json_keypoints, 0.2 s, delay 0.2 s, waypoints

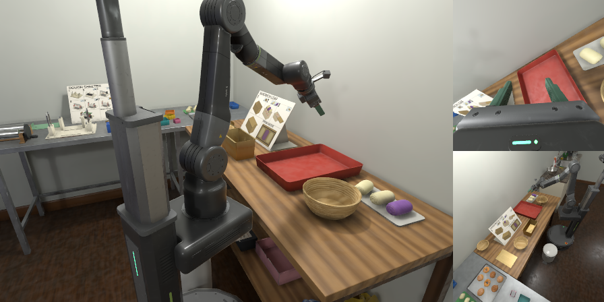R 630 -76 334, 73 -8 -68, -52 -72 -47, 70. Base. Camera -434 -629 615, 63 67 -39, 72 -69 -1
{"arm": {"points": [543.1, -66.3, 415.8, 653.5, -43.5, 354.8, 606.9, -107.8, 312.7]}, "base": [0.0, 0.0, 0.000]}

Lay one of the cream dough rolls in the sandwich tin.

{"arm": {"points": [562.3, -154.6, 381.7, 663.8, -135.6, 305.9, 618.3, -208.8, 280.0]}}
